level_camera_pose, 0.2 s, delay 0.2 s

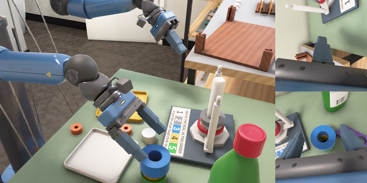R 25 447 432, 69 61 -39, -49 0 -87, 85. L 138 398 794, 54 56 -62, -37 83 42, 0. Base. Camera 1418, -1 58 81, 100 1 0
R506612358569561461451500413085 L534600448554556438463583542000 B500500500

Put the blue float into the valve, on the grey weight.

R509619356569561461451500413085 L534599448
